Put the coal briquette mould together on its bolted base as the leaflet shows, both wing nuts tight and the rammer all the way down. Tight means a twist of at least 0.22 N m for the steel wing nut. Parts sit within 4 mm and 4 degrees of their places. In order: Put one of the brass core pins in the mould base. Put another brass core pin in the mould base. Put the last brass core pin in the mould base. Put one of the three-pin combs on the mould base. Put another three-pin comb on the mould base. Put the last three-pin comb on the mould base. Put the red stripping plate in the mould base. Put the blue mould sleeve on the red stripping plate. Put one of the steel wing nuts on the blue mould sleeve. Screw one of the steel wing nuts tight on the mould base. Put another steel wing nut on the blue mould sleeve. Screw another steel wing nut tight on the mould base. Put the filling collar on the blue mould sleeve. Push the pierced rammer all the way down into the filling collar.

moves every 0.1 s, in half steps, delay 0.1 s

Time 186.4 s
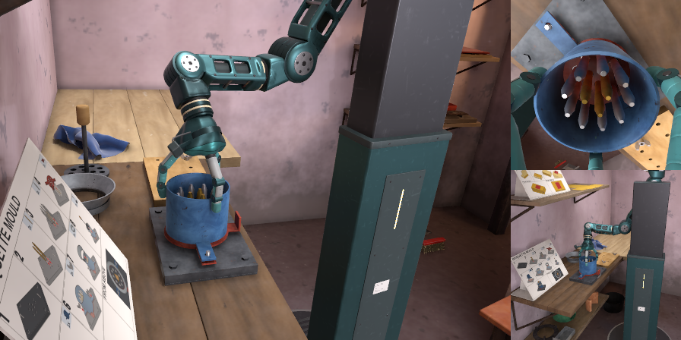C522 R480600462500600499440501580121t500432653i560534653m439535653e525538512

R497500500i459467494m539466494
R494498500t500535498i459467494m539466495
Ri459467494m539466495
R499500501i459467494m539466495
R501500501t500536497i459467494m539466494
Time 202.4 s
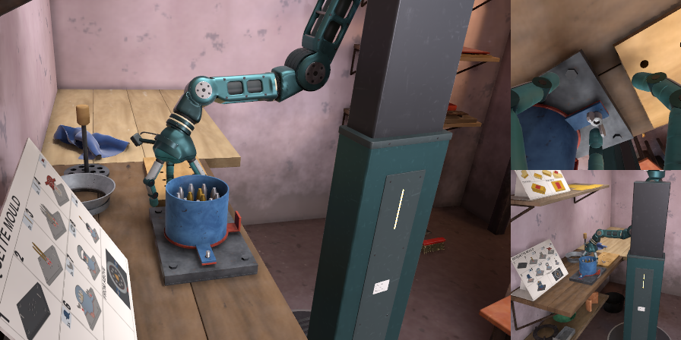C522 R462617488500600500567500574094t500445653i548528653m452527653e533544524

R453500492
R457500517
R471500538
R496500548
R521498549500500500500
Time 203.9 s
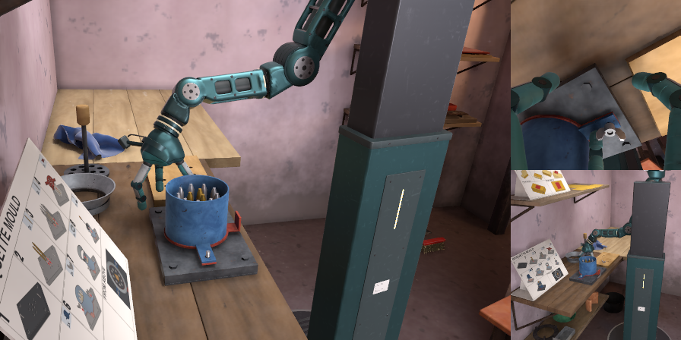C522 R454617489501600500567500574098t500445653i548528653m447531652e526541523

R502500551m506497500
R532502548m506497500
R548502528
R555506505m501499500
R546506477
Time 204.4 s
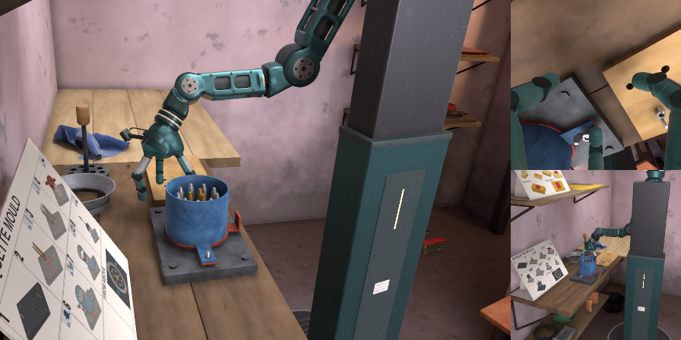C522 R460617496500600500568500574090t500445653i548528653m457525652e534545527

R526504454m496503500
R496500451m495503500
R471500457m495503500
R455500481m497502500
R452500508
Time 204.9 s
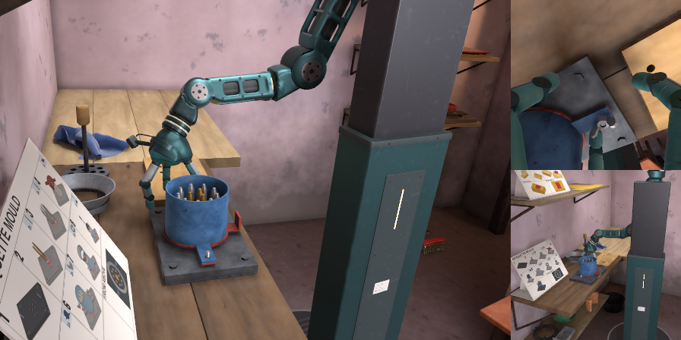C522 R458617487501600500567499574097t500445653i548528653m449530652e529542523

R462500533m502499500
R484500547m505497500
R511500550m506496500
R537502545m505497500
R551502522m503498500
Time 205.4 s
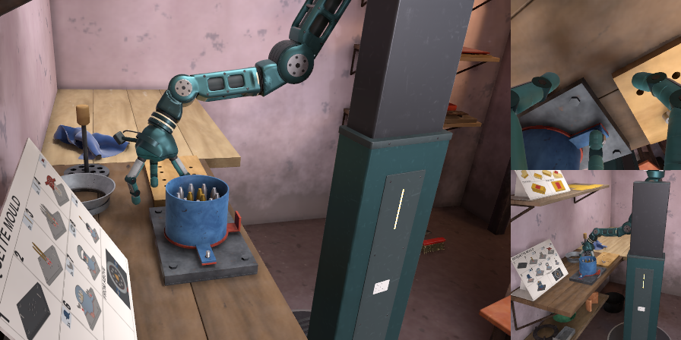C522 R455617495500600500568500573093t500445653i548528653m454527652e529543526

R556506495
R543506468
R518504451m496503501
R488502451m495503501
R464500465
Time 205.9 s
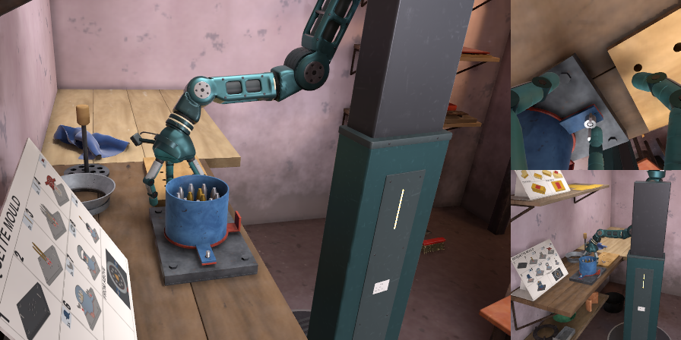C522 R462618489500600500567500574094t500445653i548528653m452528653e533544525

R453500489m498501500
R453498516
R469498540m503498500
R492500550m506497500
R519502547m506496500
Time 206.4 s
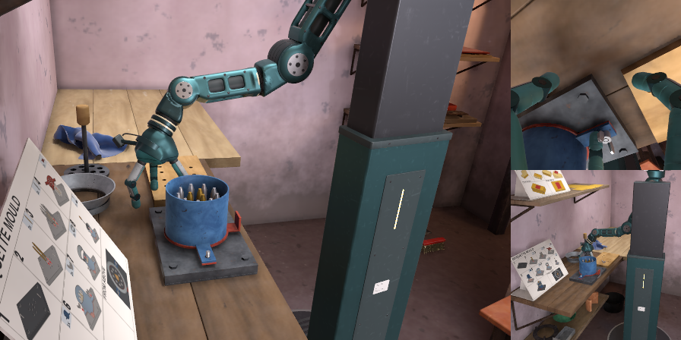C522 R453617491500600499568501573097t500445653i548528653m448530653e526541524

R543502536
R554502515m503498500
R553504486
R535504462m496502500
R509504449m495503500
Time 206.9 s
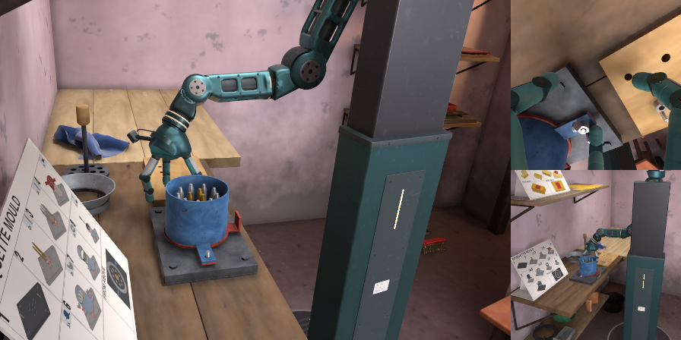C522 R463617493500600500567500574091t500445653i548528653m457525653e535545527

R481502453m495503500
R459498471m496502499
R452498499
R459498524
R476498538m504498500
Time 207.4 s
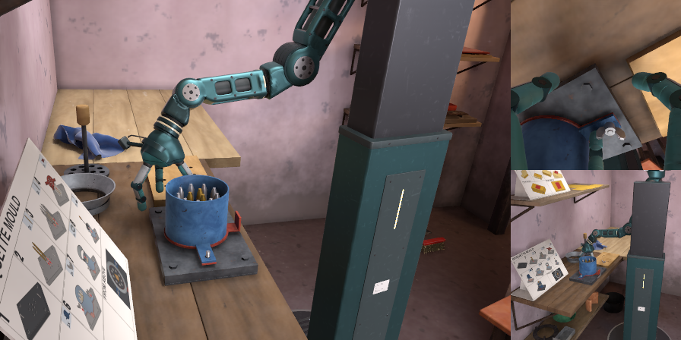C522 R455618488501600500567499574098t500445653i548528653m447531652e526541523

R496498537m505497500
R507500531m506496501
Rm506497501
hold
Rm504498500
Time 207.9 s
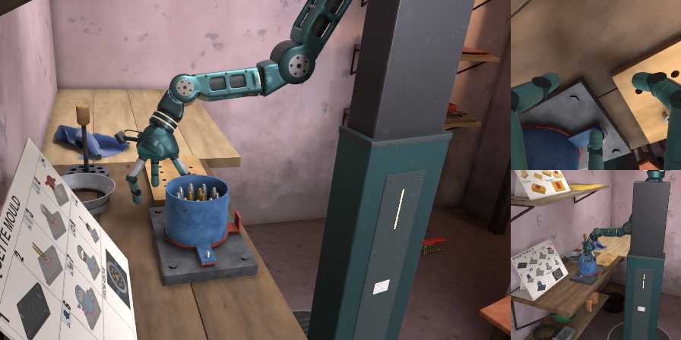C522 R454617493500600499568500573094t500445653i548528653m452528652e527542525

hold
R503504503t500505500i495497500m505497500
R501502496499500499500t500511500i490494500m508496500
R501488493t500512500i490494500m511494500
R500460494t500512500i490494500m510494500
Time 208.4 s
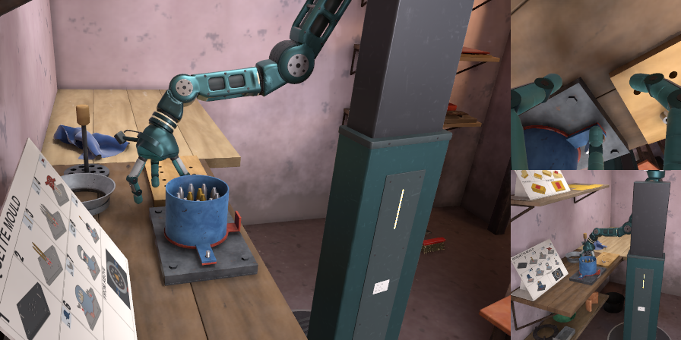C522 R453617493501600499568500573078t500452653i541524653m459523652e526541525

R505444515500502500500t500512500i489494500m510494500
R511440550500506500500t500513500i489494500m510494500
R522458577500508500500t500511500i490494500m509495500
R532486586501510499500t500504499i495497499m505497499
R546514580501510499500t500502500i498499500m501499500
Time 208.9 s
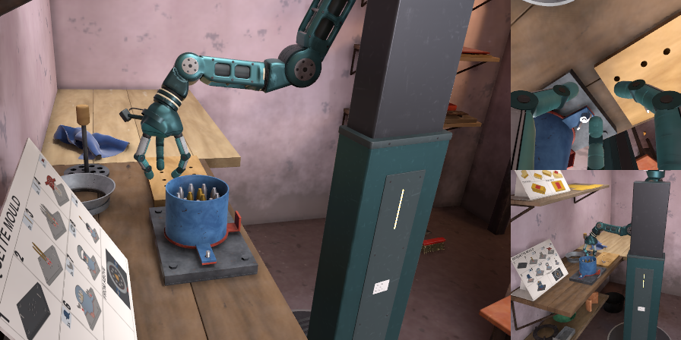C522 R456605504500600499571501570043t500471653i526515653m474515652e535545531

R559532565503510500500t500502499i498499499m502499499
R562536548503508500500t500506498i494496498m505497498
R551528533500506500500t500501500i499499500m501500500
R533518520500504500500t500502499i496498499m503498499
R516508509t500498501i502501501m498501501
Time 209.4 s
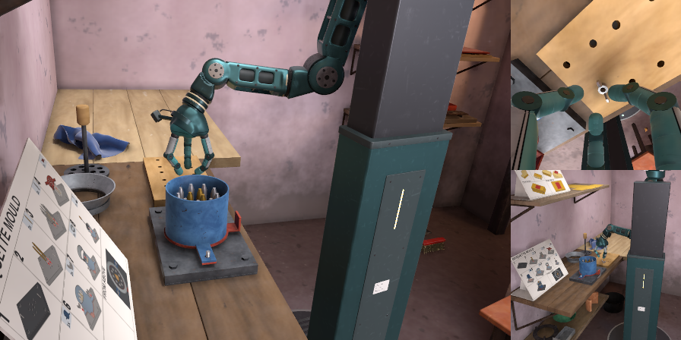C522 R470612517500600499576501565035t500474652i522513652m478513651e550549534

Rm499501501
hold
hold
R499514499501504499500t500504500i496498500m503498500
R497530497501508499500
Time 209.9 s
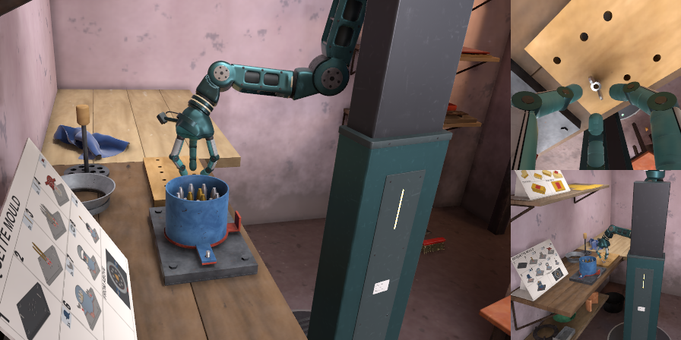C522 R471613518500600500577500563036t500474652i523513652m477513652e550549534

R497538497500506500500t500504500i496498500m504498500
R499538499t500504500i496498500m503498500
R499532499t500504500i496498500m503498500
R500522500t500504500i496498500m504498500
R500510500500502500500t500504500i496498500
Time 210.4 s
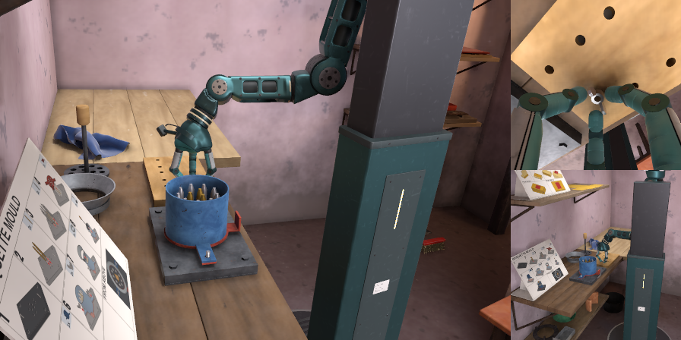C522 R471622518501600500579499561024t500480652i517510652m482510652e548549534

Rt500504500i496498500m504498500
R500500500t500504500i496498500m504498500
Rt500504500i496498500m504498500
Rt500499500i500500499m504498500
Ri500500499m505497500
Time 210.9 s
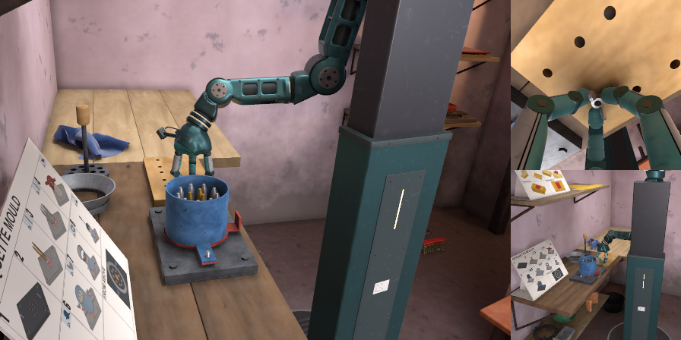C522 R471622518501600500580499561015t500485652i514508653m486508653e548549534

Rt500502499i496498498m502499498
Rt500506498i491495497m506497496
Rt500509496i487493494m510494494
R500486497500498500500t500508497i487492494m511494494
R504462490500496500500i487493493
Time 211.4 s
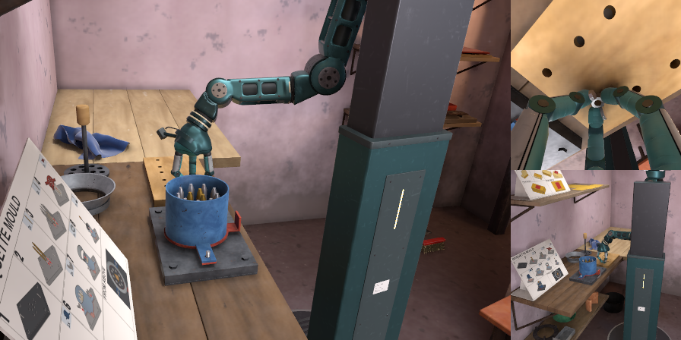C522 R471622518501600500579499561011t500488651i513508653m488507652e548549534

R509442470500488500500m511494494
R514434443500476500500i487493493
R519432426500468500500i487493493
R523432421500466500500i487493493
R525432420500464500500
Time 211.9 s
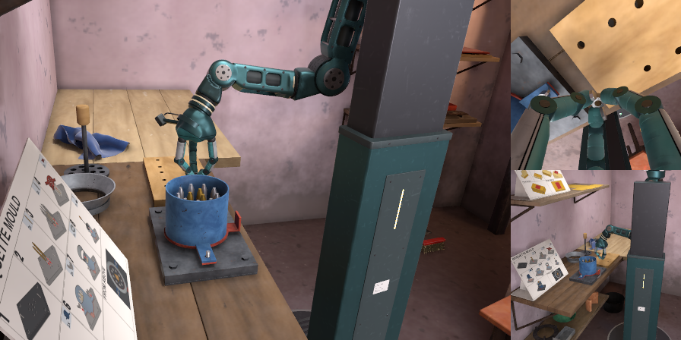C522 R474607505500600501567500574011t500488651i513508653m488507652e550549532

R525432420499464499500
R526434418499464499500
R527436414499464499500
R527446411499464499500i487494493m511495494
R527456408499462499500i486494493m511495494
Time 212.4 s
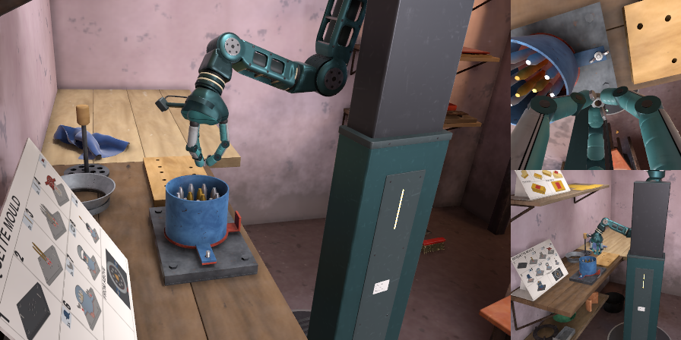C522 R481589483500600501539500592011t500488651i513508653m488507652e545548527

R528468404499462499500i486494493m511495494
R530480400499464499500i486494493m511495494
R528490401499464499500i486494493m511495495
R527498400499462499500i486494493m511495495
R520512407499462501500i486494493m511495495
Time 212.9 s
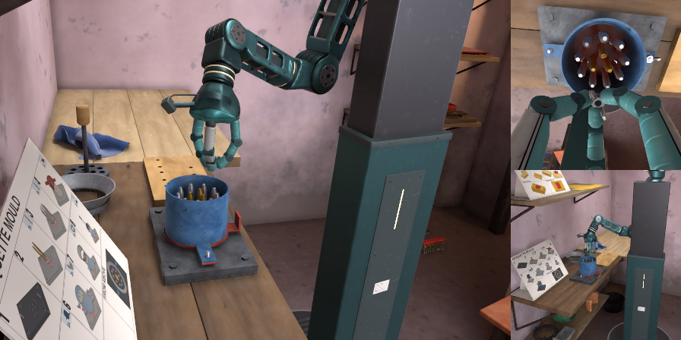C522 R488583458500600500506500600011t500488651i513508653m488507652e537543514

R509532416499462501500i486495493m511495494
R500554432497464500500i486495493m511495494
R492574447499468499500i486495492m511496494
R489584465499476499500i485495492m511496494
R489586479497484500500i485495493m511496495
